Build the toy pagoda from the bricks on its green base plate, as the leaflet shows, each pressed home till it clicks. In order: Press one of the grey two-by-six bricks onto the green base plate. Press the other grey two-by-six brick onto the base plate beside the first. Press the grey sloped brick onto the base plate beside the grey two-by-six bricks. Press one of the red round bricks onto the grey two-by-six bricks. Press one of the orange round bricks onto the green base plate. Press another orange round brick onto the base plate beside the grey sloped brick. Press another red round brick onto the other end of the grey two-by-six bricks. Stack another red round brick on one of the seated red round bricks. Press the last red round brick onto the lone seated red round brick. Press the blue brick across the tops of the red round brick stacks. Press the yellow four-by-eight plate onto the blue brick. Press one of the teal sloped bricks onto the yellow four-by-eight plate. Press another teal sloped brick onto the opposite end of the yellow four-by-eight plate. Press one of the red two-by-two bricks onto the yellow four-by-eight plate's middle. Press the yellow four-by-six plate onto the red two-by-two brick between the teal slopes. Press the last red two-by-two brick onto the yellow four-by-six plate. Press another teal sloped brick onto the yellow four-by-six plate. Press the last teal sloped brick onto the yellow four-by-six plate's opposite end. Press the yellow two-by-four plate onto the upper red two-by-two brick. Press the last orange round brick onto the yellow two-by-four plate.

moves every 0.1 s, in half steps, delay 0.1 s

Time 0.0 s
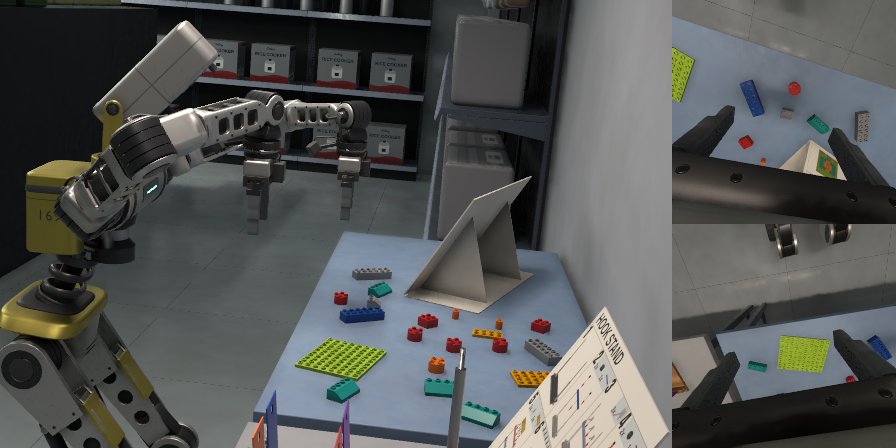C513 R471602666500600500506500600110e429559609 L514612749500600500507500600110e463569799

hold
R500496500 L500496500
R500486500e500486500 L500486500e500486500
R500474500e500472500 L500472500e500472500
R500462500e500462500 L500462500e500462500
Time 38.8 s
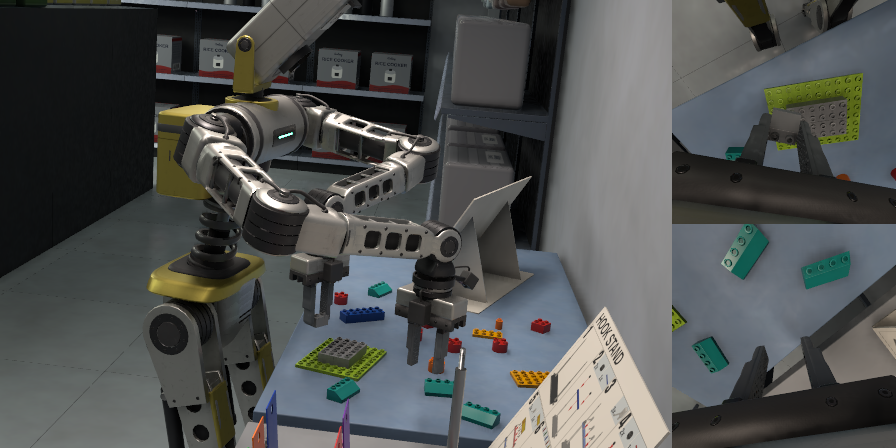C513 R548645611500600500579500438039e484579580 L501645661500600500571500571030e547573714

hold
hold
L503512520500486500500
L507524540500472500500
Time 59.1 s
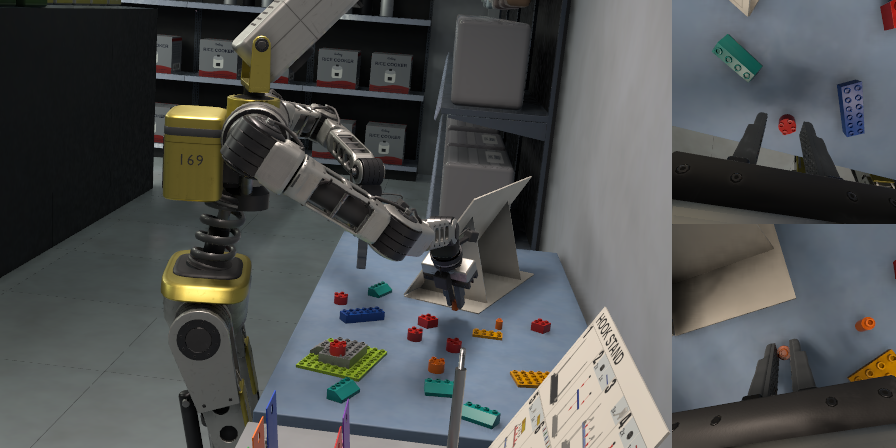C513 R577656741527586543585499448014e534598652 L526644760500600500494500400039e495573823

R411480433500464500500
R405494431501456502500
R403502431499450502500
R405504432499446502500e488484418
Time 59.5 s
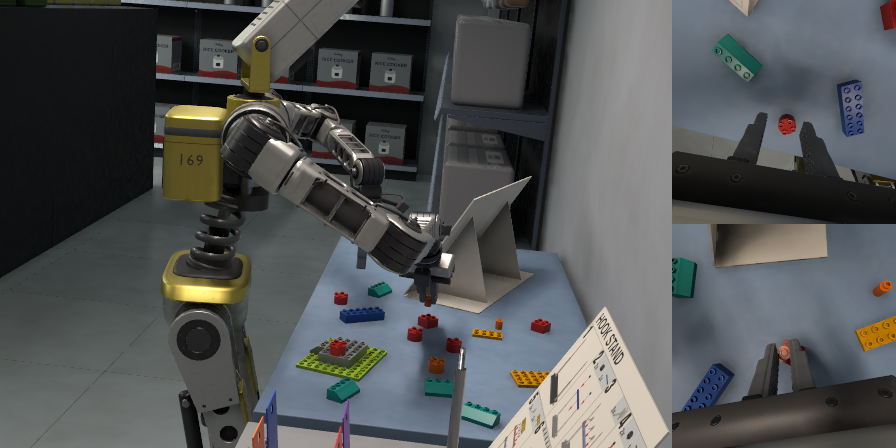C513 R557653726513586549597499476014e532598630 L525644760500600500494500400039e495573823

R407504434499446502500
R409502433501446502500
R407504432500446500500
R406504430500446500500
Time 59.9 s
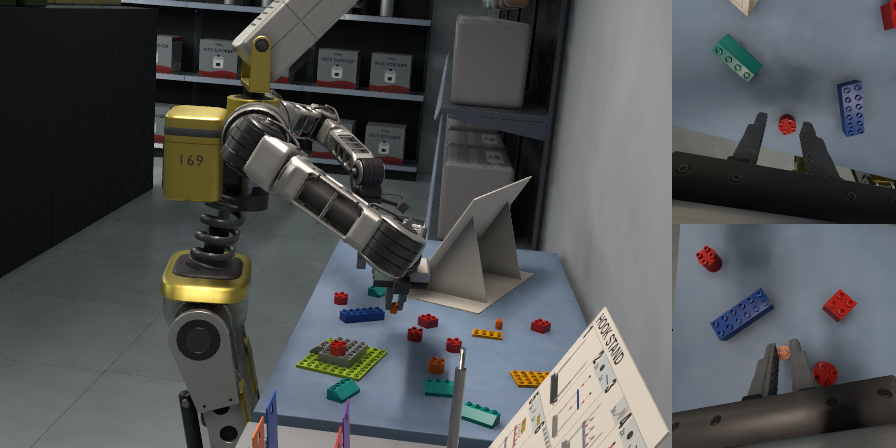C513 R539653713495587550599499511014e530595617 L525644760500600500494500400039e495573823

R406504428499448502500
R406504428499450502500
R413504432501458502500
R424506440500466500500
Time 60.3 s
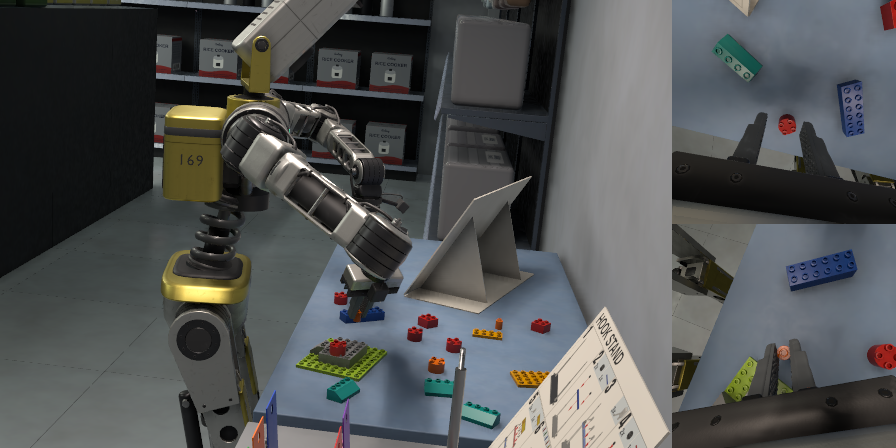C513 R517654696475587544587500550014e522591602 L525644760500600500494500400039e495573823

R439516452498476501500
R455526464498484501500
R474528482
R490526494
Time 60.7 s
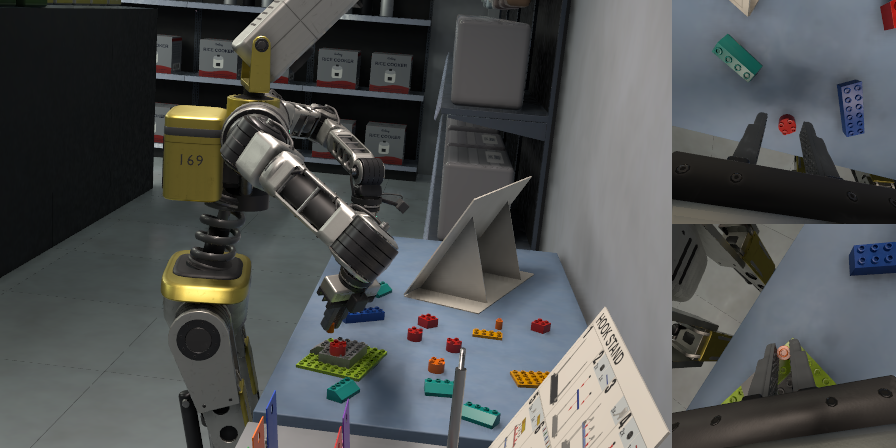C513 R507658688470587540580500560014e518591597 L525644760500600500494500400039e495573823

R499516498
hold
hold
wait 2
R502502501
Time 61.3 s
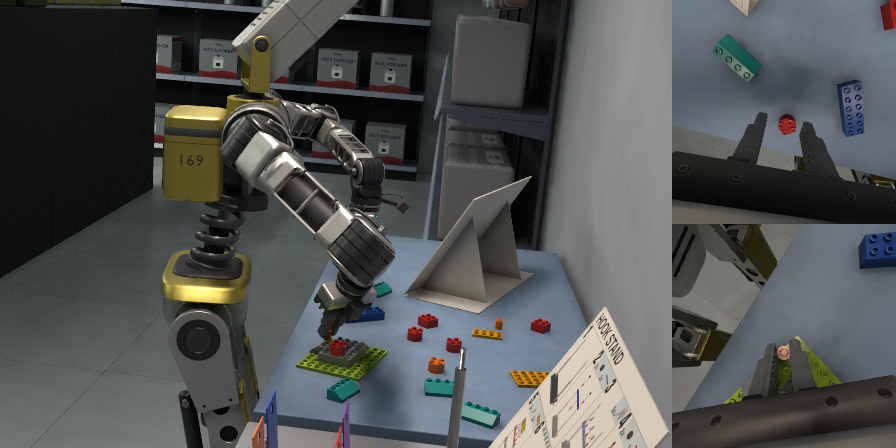C513 R507661688470587539580500560014e517593597 L526644760500600500494500400039e495573823

R505504503
R502506501502500501500
R500508500e502498501
R499510498500500500500
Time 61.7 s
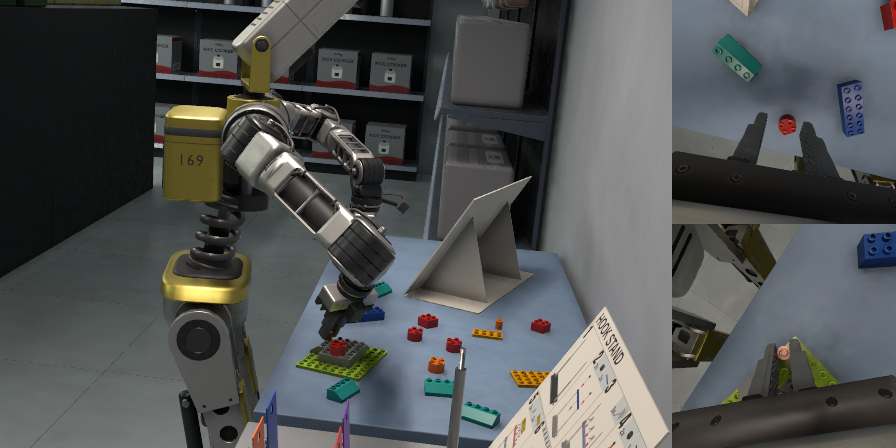C513 R507662688469586541580500560014e517592597 L525644759500600500494500400039e495573823

R500512500
R499516498
R499518498498500499500
hold
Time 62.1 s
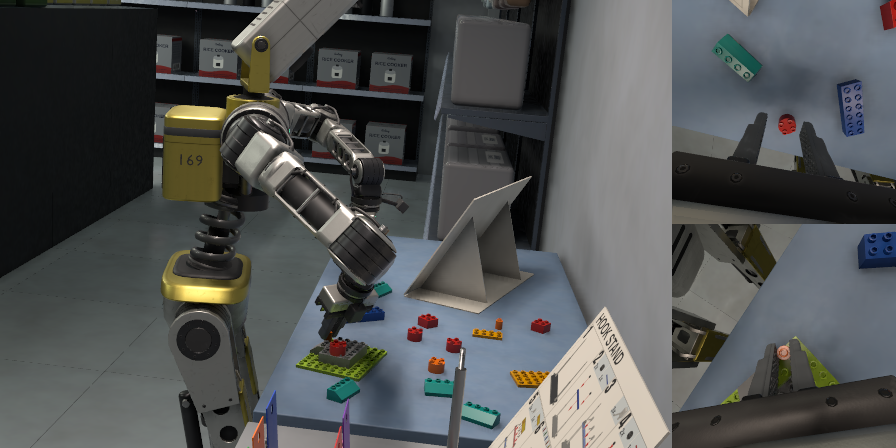C513 R507662688470586540580500561014e517592597 L525644759501600500494500400039e495573823

hold
R500508500
R501500502500500500500
R501496502
R500494500
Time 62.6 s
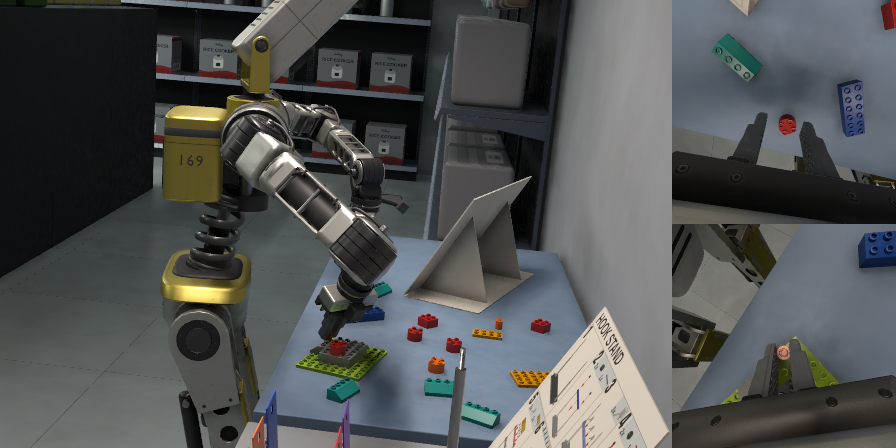C513 R507662688469586540580500561014e518592598 L525645760500600500494500400039e495573823

R499494498502500501500
R499496498505500503500
R500498500503500503500
hold
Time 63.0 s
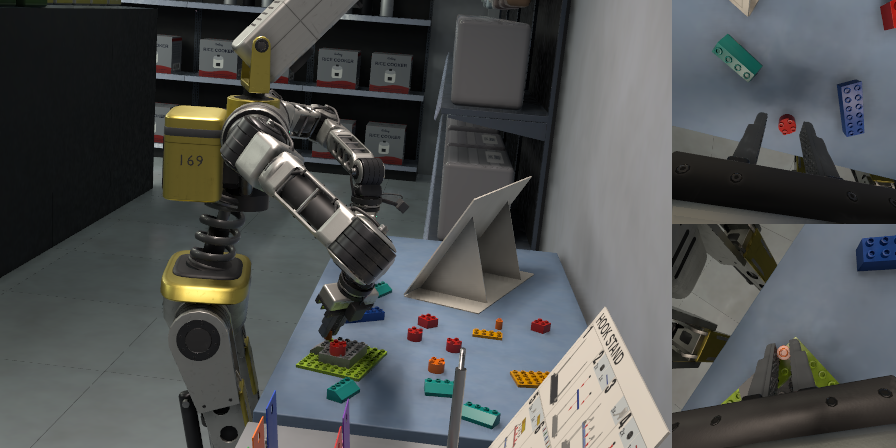C513 R507660688468585542580500561014e517592597 L526644760501600500494500400039e495573823

hold
hold
hold
R500502500502500501500
R499506498
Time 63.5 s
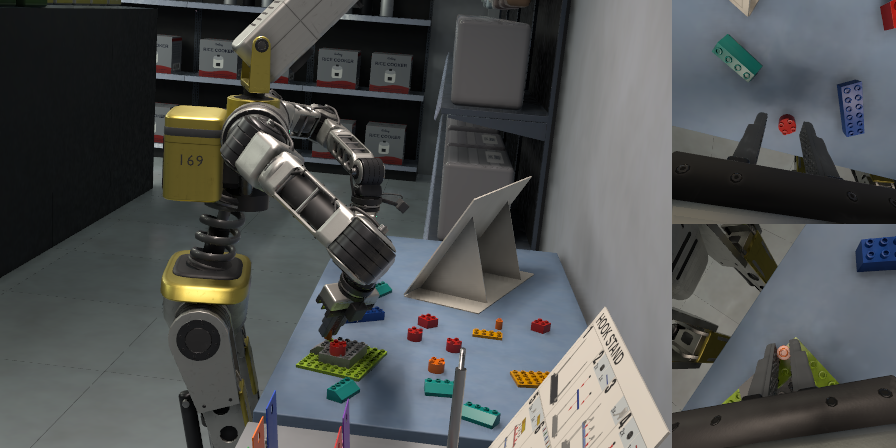C513 R507661688468585543579500561014e517592597 L525644760500600500494500400039e495573823

R499508498
R499508498
R500510500
R500514500
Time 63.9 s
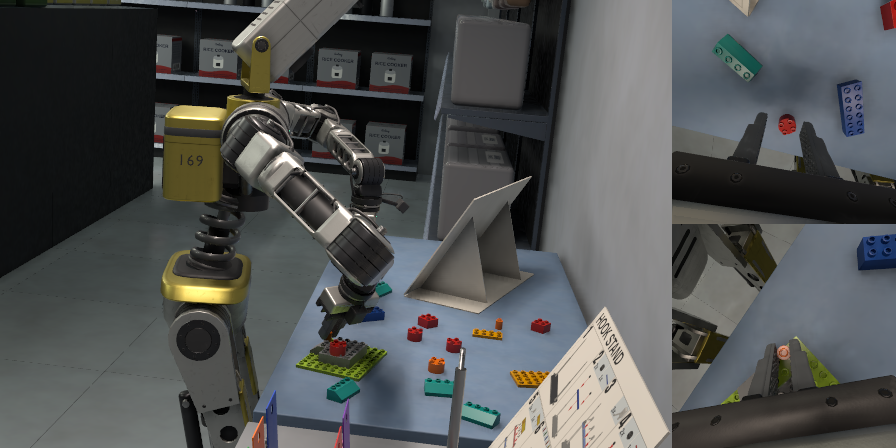C513 R507662688467584543580500561014e516592596 L525644760501600500494500400039e495573823

R499516498
R499518498
hold
hold
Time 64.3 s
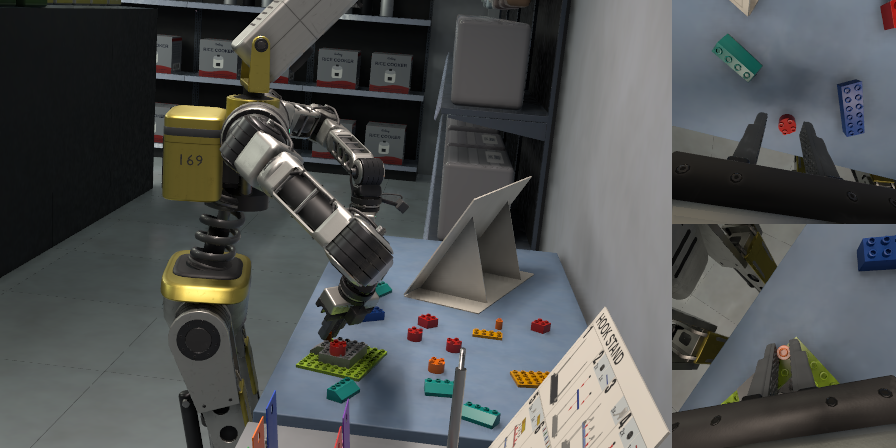C513 R507662688467584544579499561014e516592596 L525644760501600500494500400039e495573823

R500510500
R500500500500500500500
R500492500
R501486502
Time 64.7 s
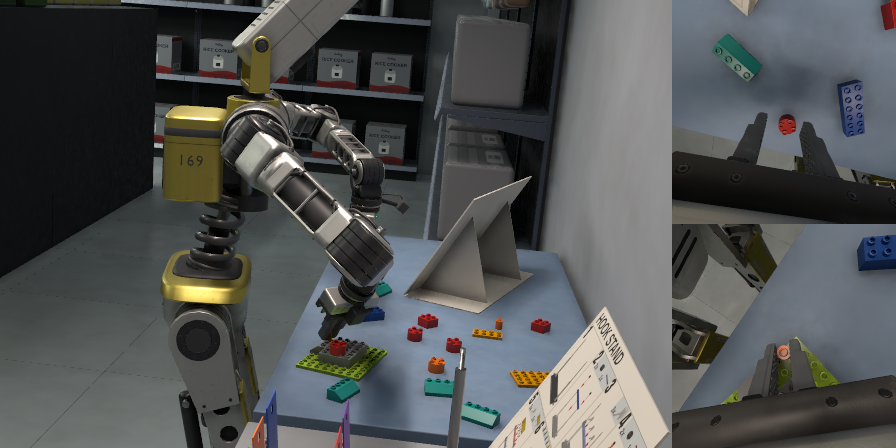C513 R507661688467584544579500561014e516592596 L526645759500600500494500400039e495573823

R501488502
hold
hold
hold
R498480499
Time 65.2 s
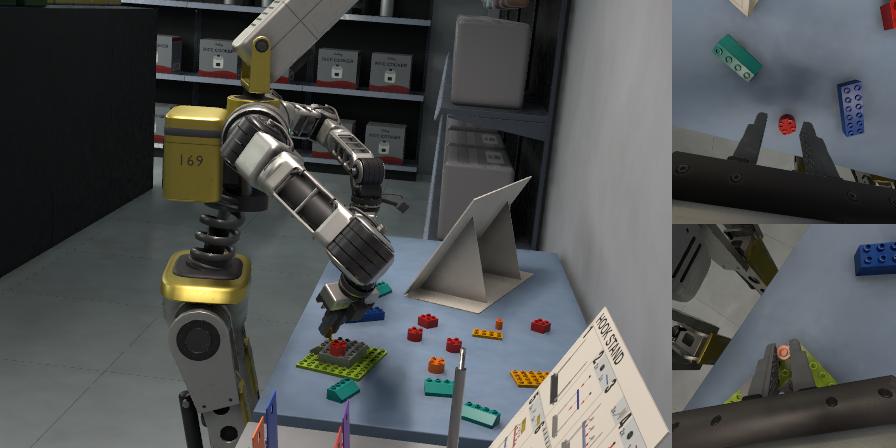C513 R507660688467584544579499561014e516592596 L526644760501600500494500400039e495573823

R495464497
R482474496
R467496494
R461518492
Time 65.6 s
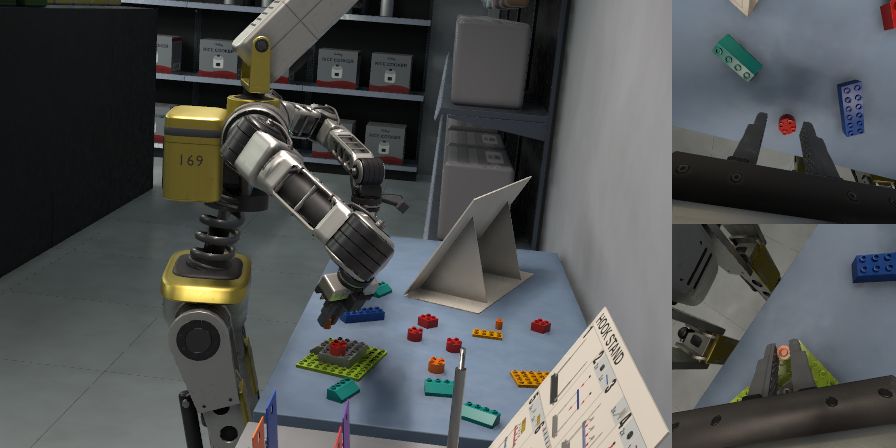C513 R504655688467584544579499561014e515590594 L526644760500600500494500400039e495573823

R465532495
R476536496
R485532498
R493526498
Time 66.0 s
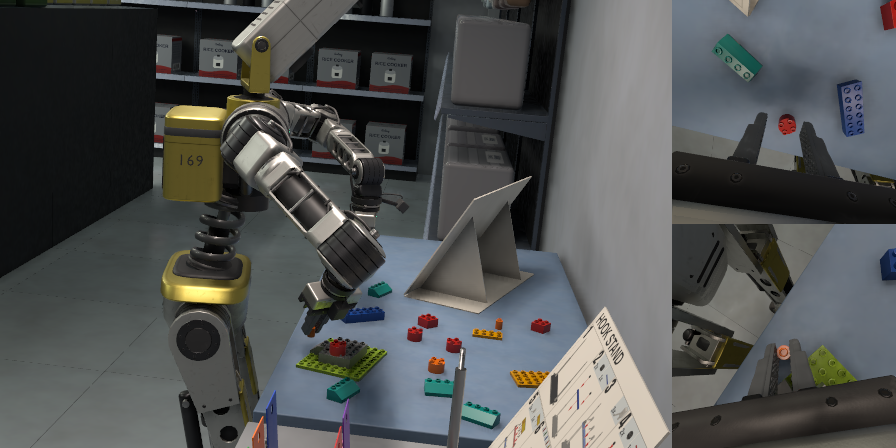C513 R498661687467584544579499561014e512594594 L525644760500600500494500400039e495573823

R498518499
R500510500
hold
hold
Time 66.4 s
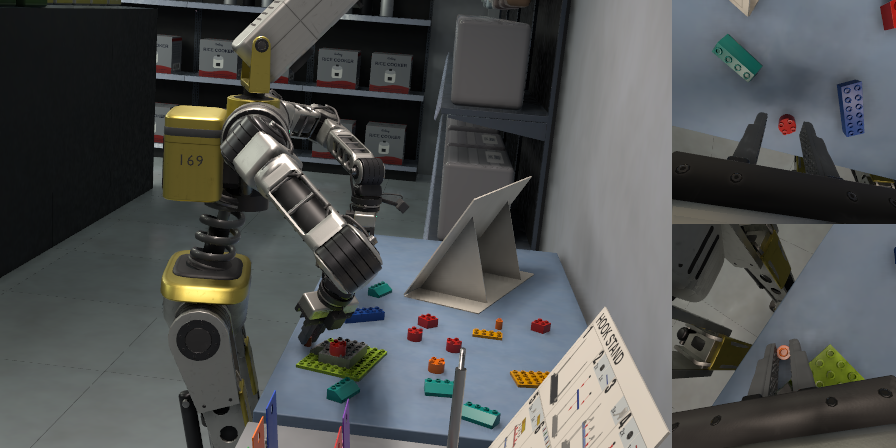C513 R497664686467584544579499561014e512595594 L525644760501600500494500400039e495573823

R500500500500500500525
hold
hold
hold
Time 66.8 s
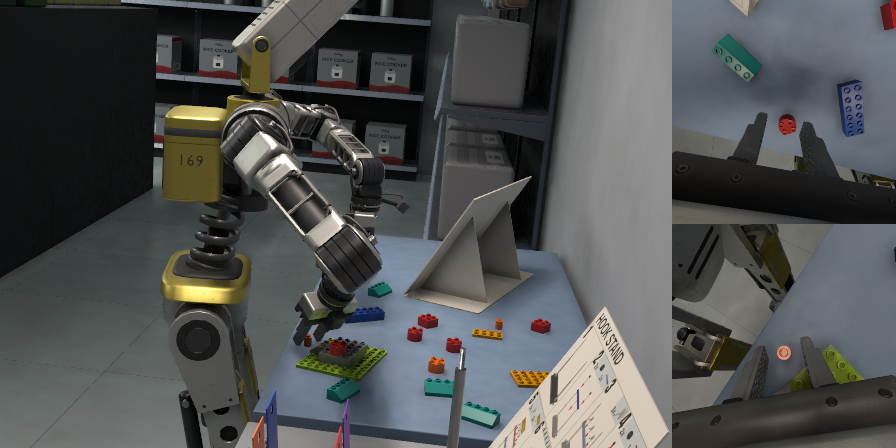C513 R497664686467584544579499561039e512595594 L525644760500600500494500400039e495573823

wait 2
R502498499
R503482495498500499500e505486497
R506464492495500497500e506478492
R508456490495500497500e506474490
R508456490495500497500
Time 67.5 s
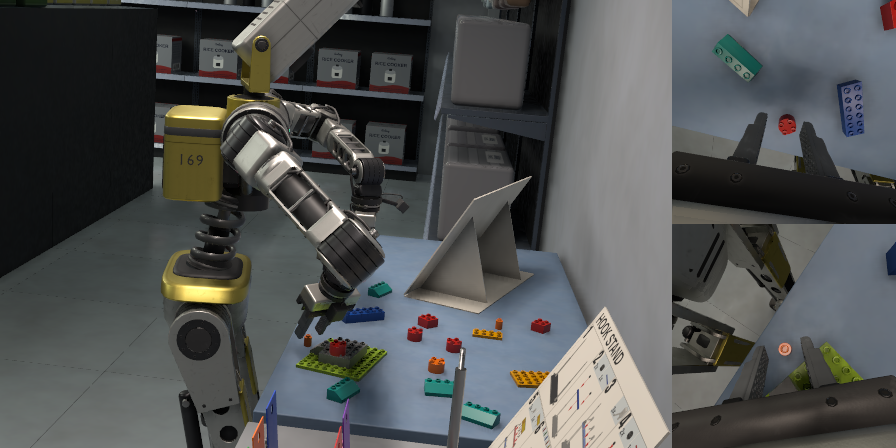C513 R498659685468585542579500561039e512592593 L526644760501600500494500400039e495573823

R506464492495500497500
R503476495
hold
R500498500
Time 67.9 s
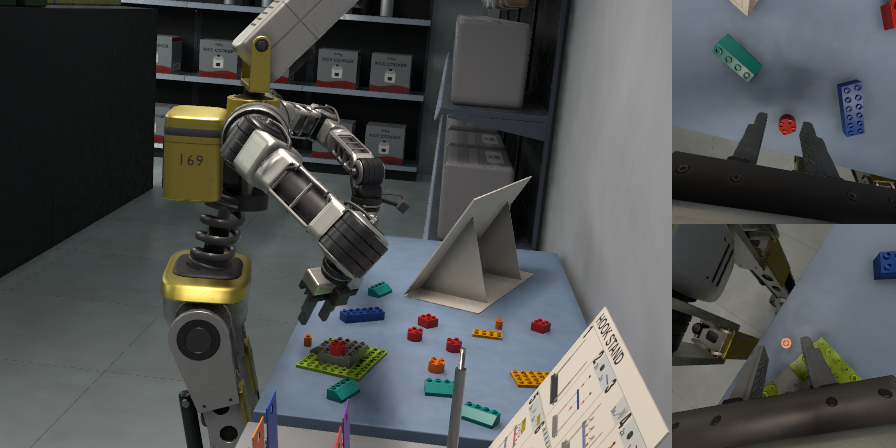C513 R499652684470587540579500561039e513588591 L525644760500600500494500400039e495573823

hold
hold
R497520505
R494538510
R492544510
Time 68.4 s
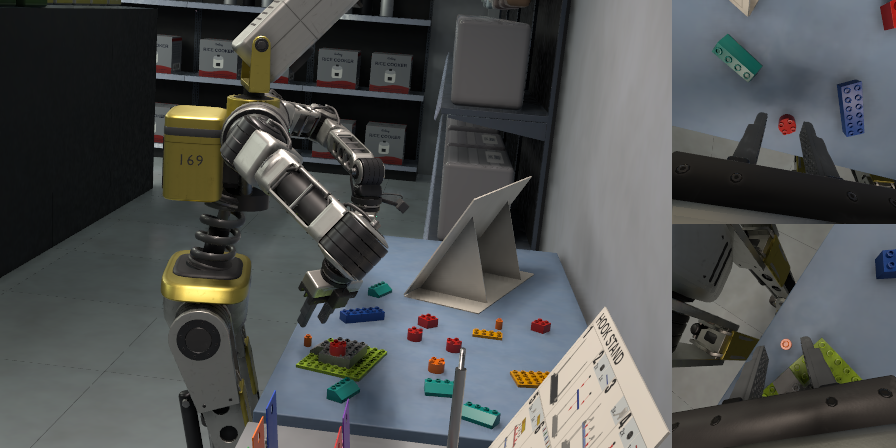C513 R498656685469586540579500561039e514591593 L525644760501600500494500400039e495573823

R492542508
R493534506
R497524505
hold
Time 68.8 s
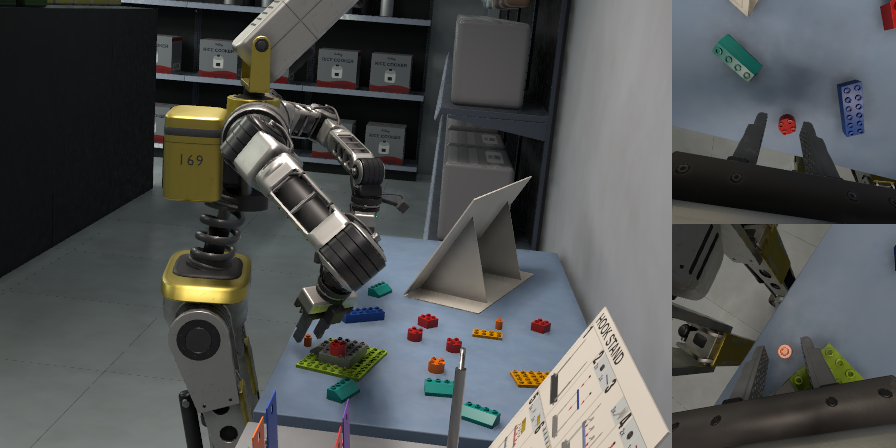C513 R497664686469586540579500561039e513595595 L526644760501600500494500400039e495573823

hold
R500500500
R500500500500500500461
hold
hold
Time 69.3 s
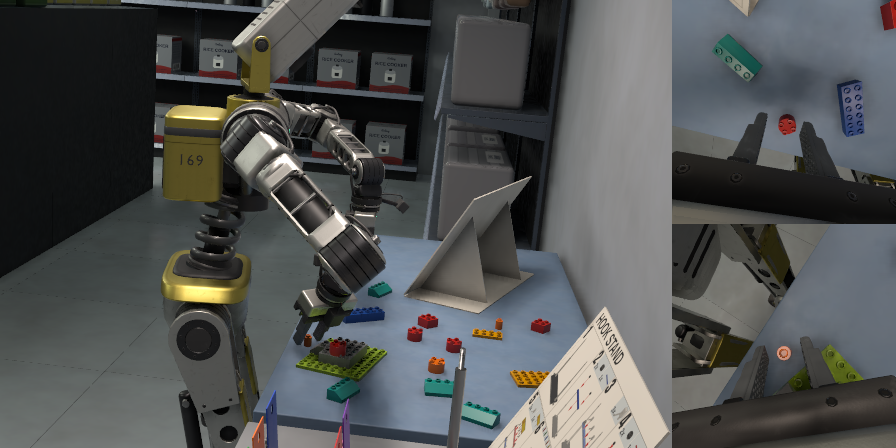C513 R497664686470586540579500561014e513595596 L525644760500600500494500400039e495573823

hold
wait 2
R499474498 L522504482499500496500
R500452492500498500500 L550506462500500492500
R500452477500478500500 L577510440500500485500
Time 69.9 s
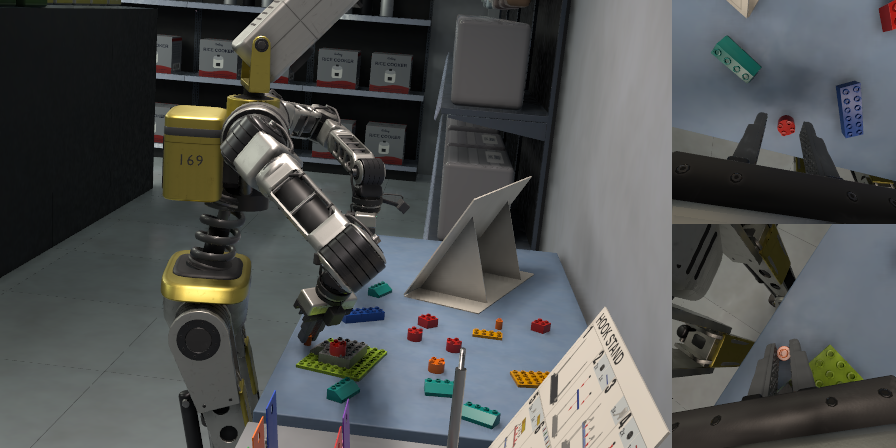C513 R497660686470586540579500561014e513593594 L529645757502600500494500400039e500575820

R496464462500454500500 L597512428499500480500
R496480454500438500500 L609512429498500476500
R495492450498432501500e525474510 L618510437498500471500e562514438
R497498449498430501500e527480515 L622510446498500469500e553510442
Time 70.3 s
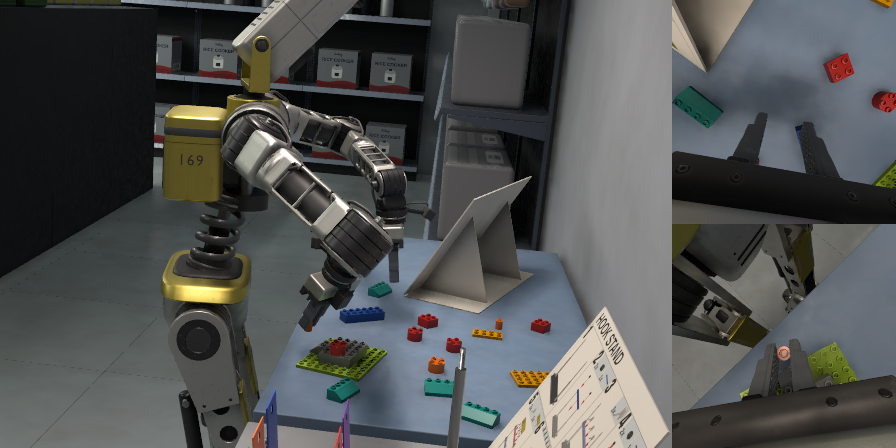C513 R496654678458587527553500585014e517586594 L550648742518598499494500400039e515579807

R499502449500430500500e523486517 L627510455498502469500e543514445
R500506452500438500500 L629510465498502469500e535516447
R499510457500446500500 L628510476498500471500e531512448
R500516461500456500500 L621510486498500476500
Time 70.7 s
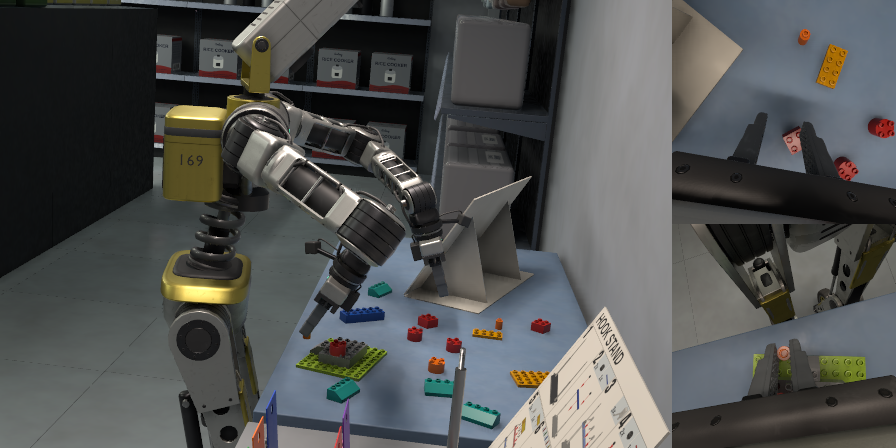C513 R496654667450587503507500600014e521584597 L578650733538592498493500400039e524582794

R501522466500468500500 L608508492499500480500
R501524481500484500500 L582504496498500486500
R498524494 L553504498500500492500
R500516500 L525502501
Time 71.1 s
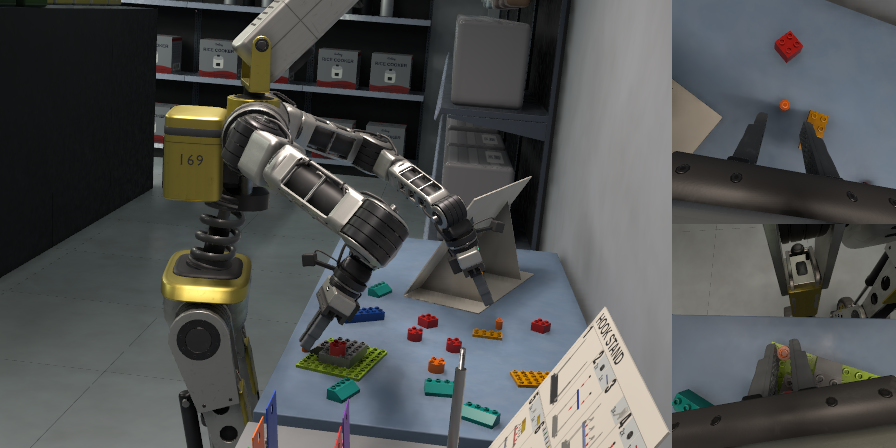C513 R496658661450586494487500599014e521584597 L597651731549587497494500400039e527584788

R500506500500500500500
L501498502499500498500
hold
hold
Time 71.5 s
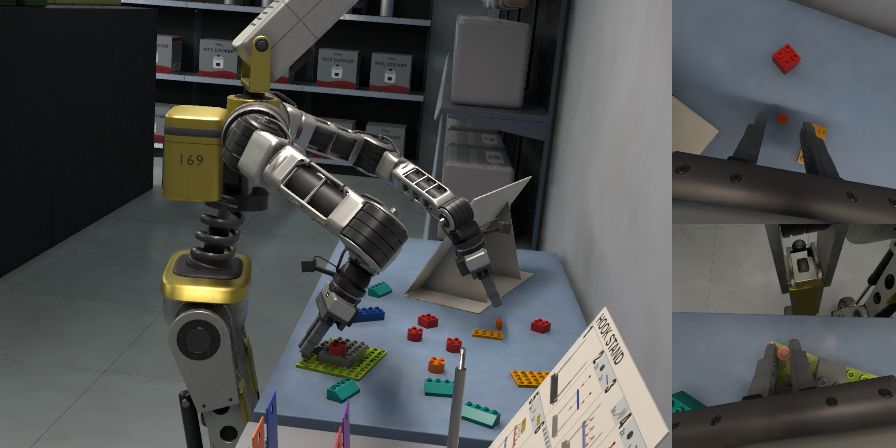C513 R496660661450586494487500599014e521585598 L600652731550586497494500400039e528584786

R500502500
R500504500
R500506500
R500508500
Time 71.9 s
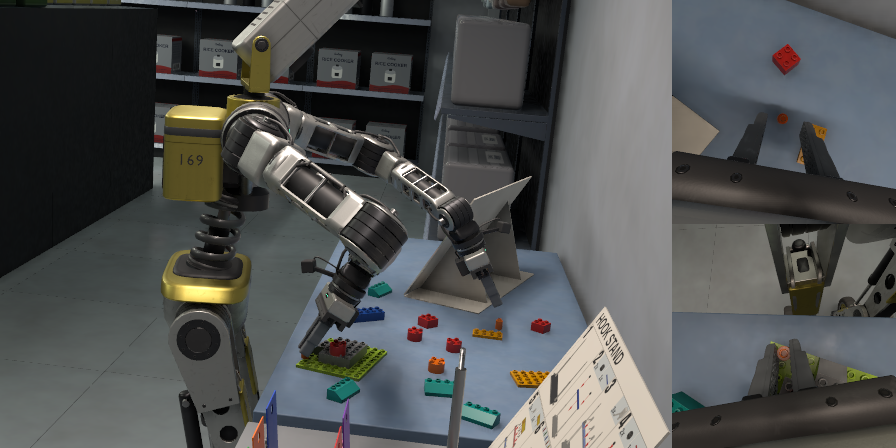C513 R496661661450586494487500599014e521586598 L600652731550586497494500400039e528584786

R500510500
R500510500
R502508499
R502506499499500498500
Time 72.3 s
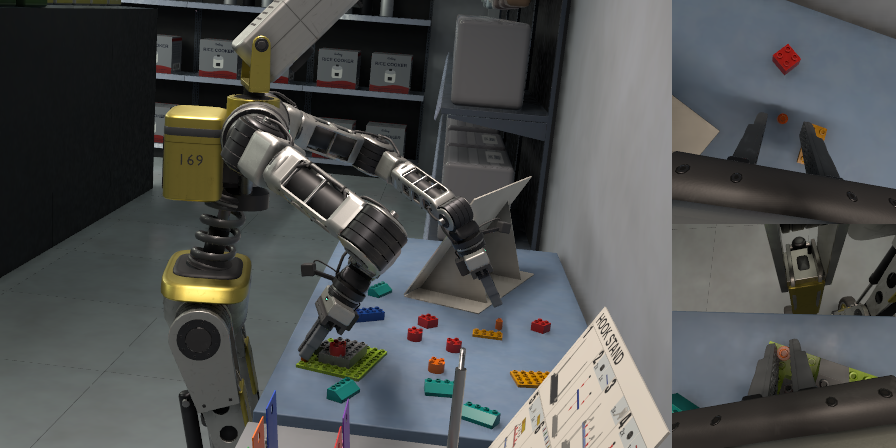C513 R496663661450586494487500599014e521587598 L600652731550586497494500400039e528584786

hold
hold
R500504500
R500500500500500500512
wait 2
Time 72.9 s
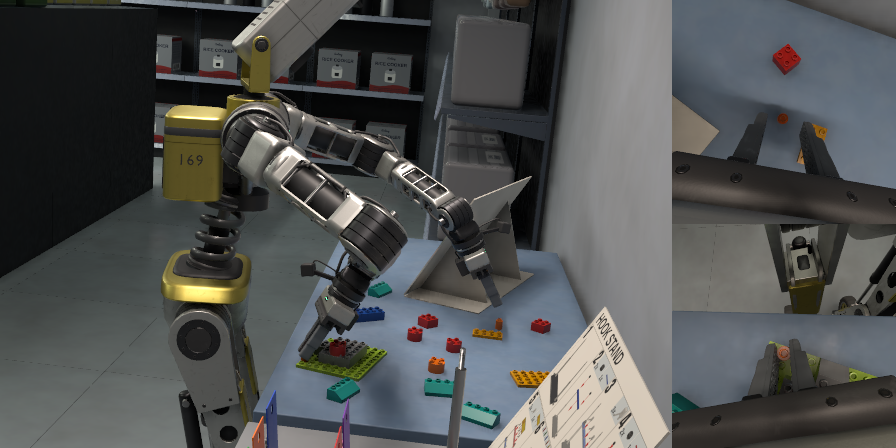C513 R496663661450586493486500599026e521587598 L600652731550586497494500400039e528584786

hold
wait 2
R502474499 L508522498
R506448500499504498529 L514542496
R526440497500520492500 L514548496
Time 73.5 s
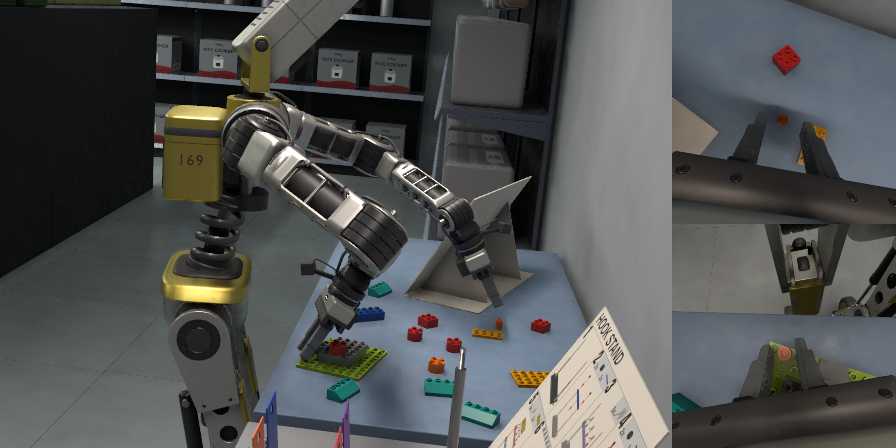C513 R496659661450587493487500599026e521584597 L601655731550586497494500400039e528587784

R547446491501540487500 L510542499
R561460490499554482500 L508532498
R567476488496560478500 L506524498500500500461
R567486488494562479500 L504512499
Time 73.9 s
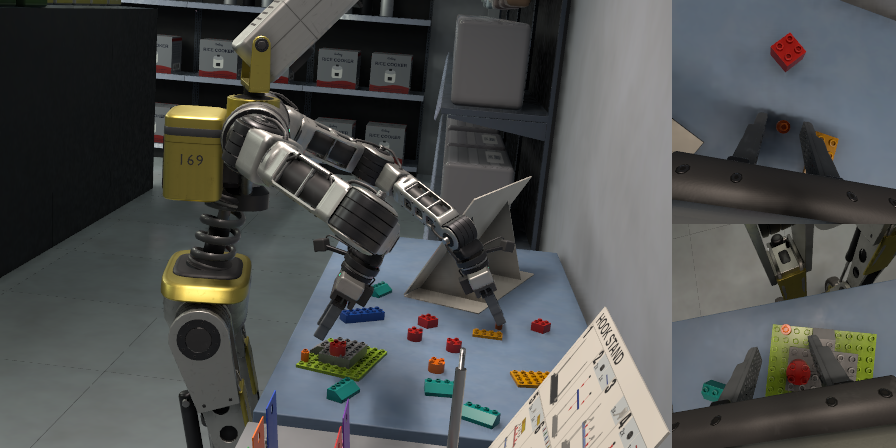C513 R507648659461592507519500598055e513576587 L603663730550586497494500400039e528590780

R565490489492564479500
R565492487488564478500
R564494485487564481500e492484492
R566496482483564484500
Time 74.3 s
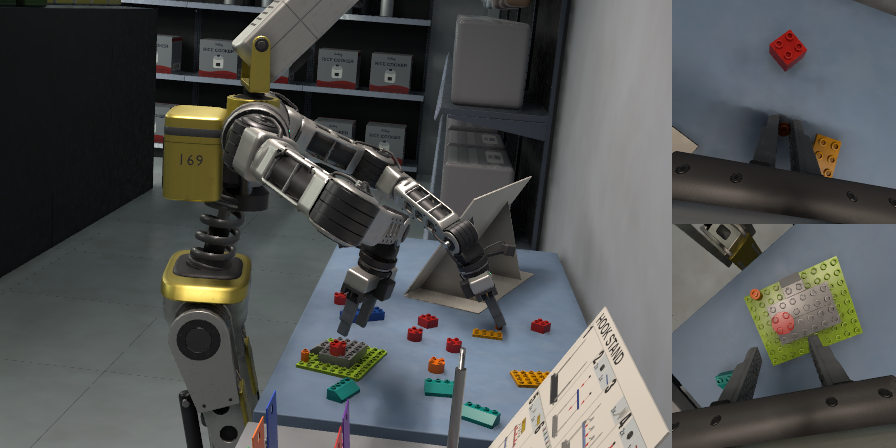C513 R521646656482597514563500578055e508573583 L604664730550586497494500400014e528591779

R567496480481564484500
R568494477482560486500
R568494477483554490500
R557496482486542493500
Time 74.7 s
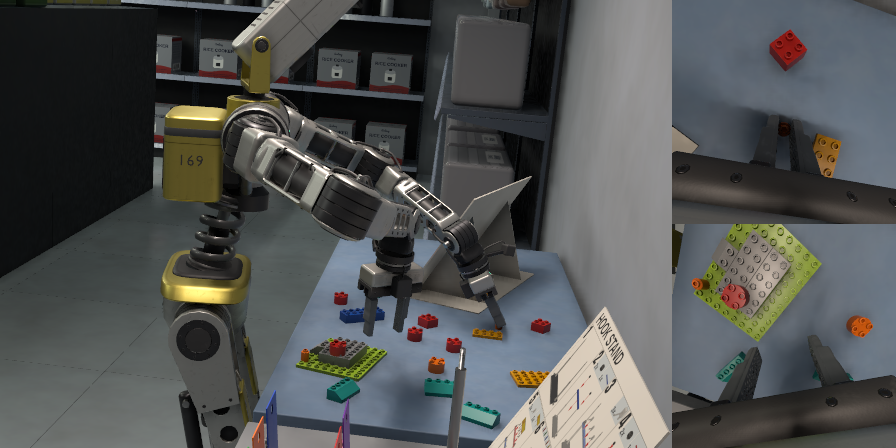C513 R536645652497600506591500541055e511572585 L604664730550586497494500400014e528591780

R540496487491526496500
R521498492496512499500
hold
hold
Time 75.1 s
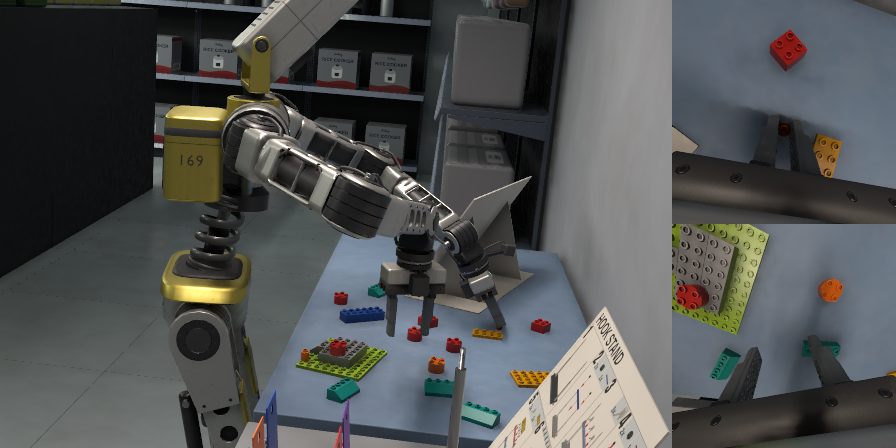C513 R544644649500600500597500525055e513572586 L604664730550586497494500400014e528591780

hold
L493478498500502500500
L481456493501506502500
L452454476501520502500e494470539
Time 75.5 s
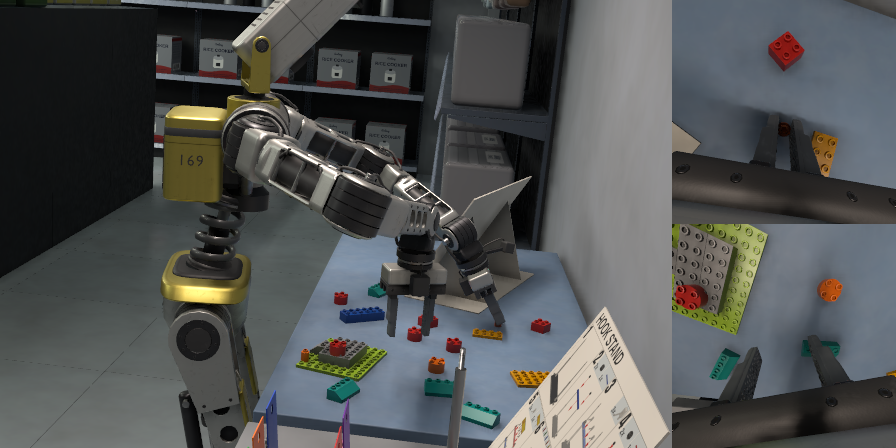C513 R544644649500600500597500525055e513572586 L602659729550587496492500400014e528588782

L421466459500536500500e489474544
L406480453500546500500
L404492451500552500500
L406498451500556500500
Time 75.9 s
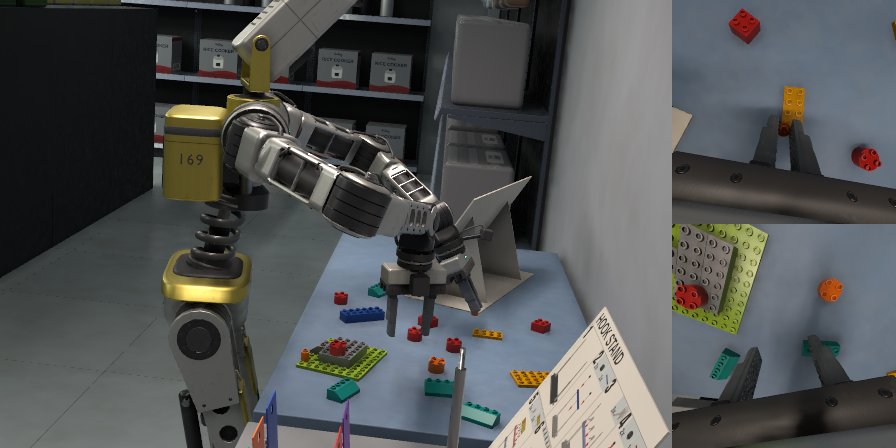C513 R544644649500600500597500525055e513571586 L586654721547586483465500406014e526585789

L406498453501560502500
L409496454501560502500e496482518
L411496456498560501500e501480510
L412496458498562501500
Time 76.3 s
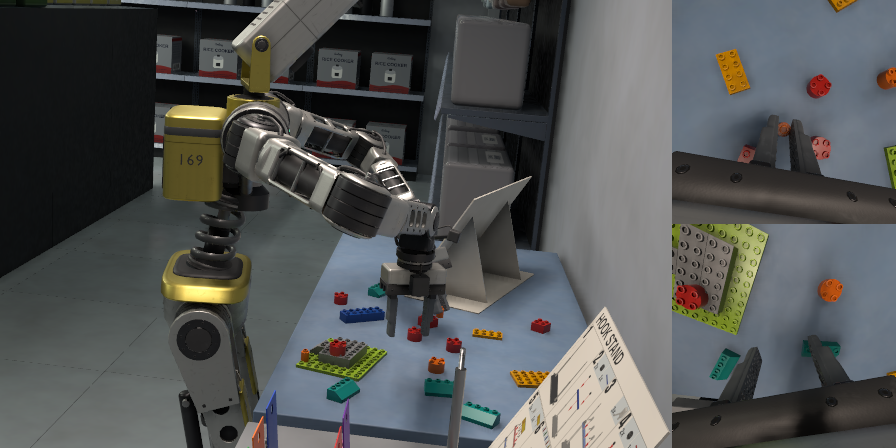C513 R543645649500600500597500525055e513572586 L563653710533586462424501435014e523582796

L410496458501562502500
L410496458501560502500
L410496458500560500500e516480483
L408496459500560500500
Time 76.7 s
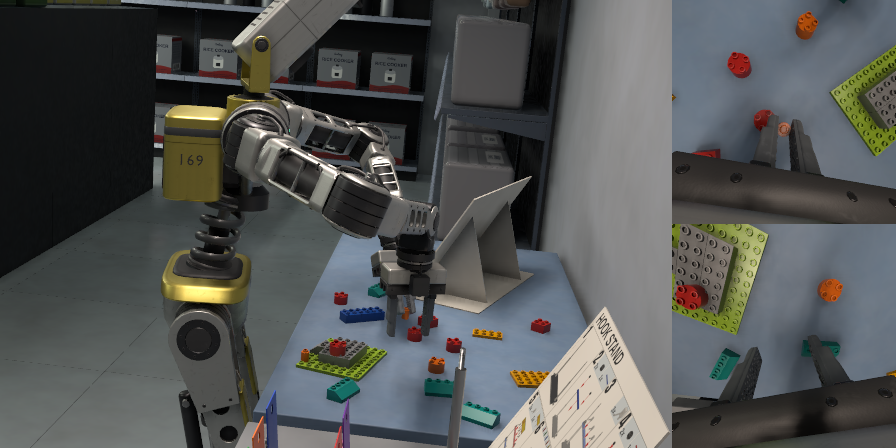C513 R544644649500600500597500525055e513572586 L543652701513587451403500476014e525578794

L406494459500560500500
L402496460501556502500
L402498460500552500500
L409504462500546500500e520504451
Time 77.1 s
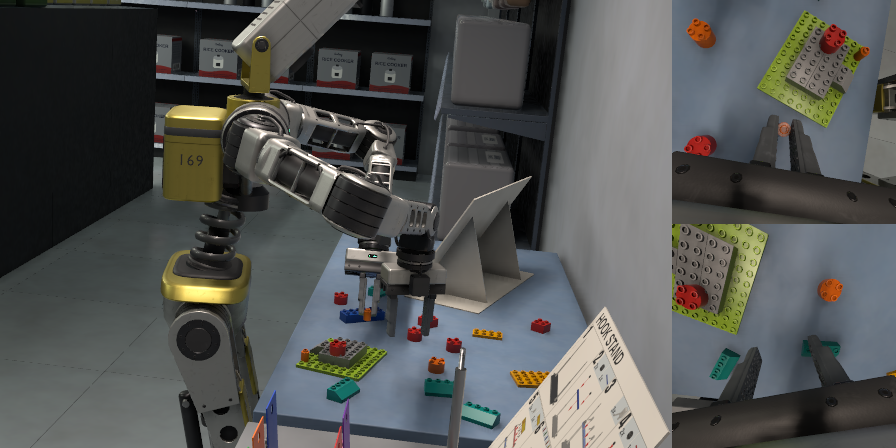C513 R544644649500600500597500525055e513572586 L522651692491587451402501518014e530577786

L420512466500536500500e518508452
L439526475500524500500
L460538484500514500500
L481536493
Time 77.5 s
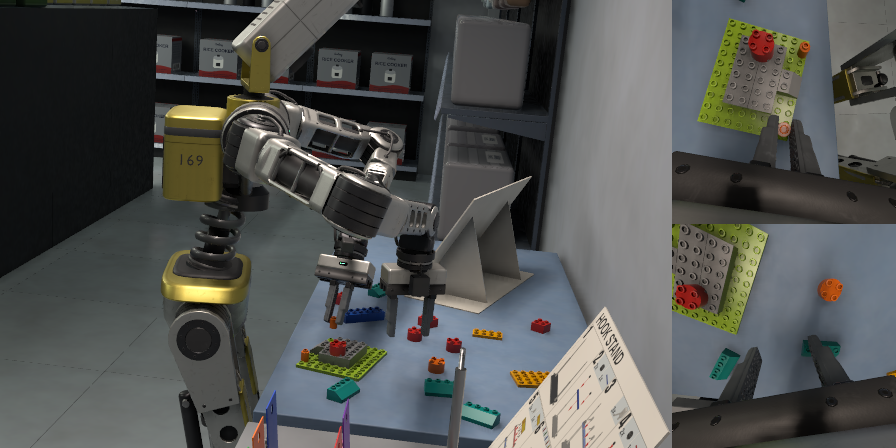C513 R544644649500600500597500525055e513572586 L508657686482587454407501538014e532581777

L496528499
hold
L500504500
hold
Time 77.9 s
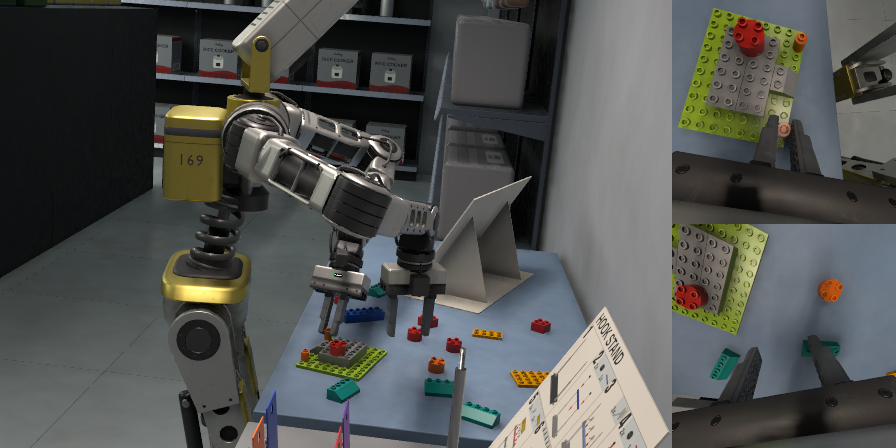C513 R544644649500600500597500525055e513572586 L507660686482587454407501538014e531584776

L500500500
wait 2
L502500499501500502500
L501502498
L501506498
